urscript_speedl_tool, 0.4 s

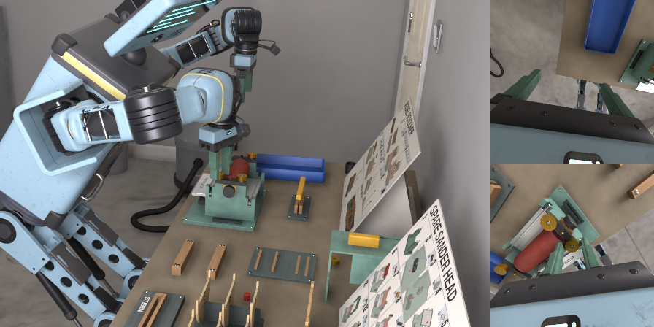R -34 622 1455, 0 100 1, -61 1 -79, 32. L 21 541 1866, 0 100 0, -18 0 -98, 110. Base. Camera 752, 2 38 92, 100 -4 0

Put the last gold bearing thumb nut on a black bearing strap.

speedl(in_tool([0.030, 0.082, -0.111, 0.00, 0.00, 0.00]), a=5) # right
rq_move(181) # right
speedl(in_tool([0.000, 0.000, 0.000, 0.00, 0.00, 0.00]), a=5) # left
rq_move(0) # left
set_base([0.000, 0.000, 0.000])
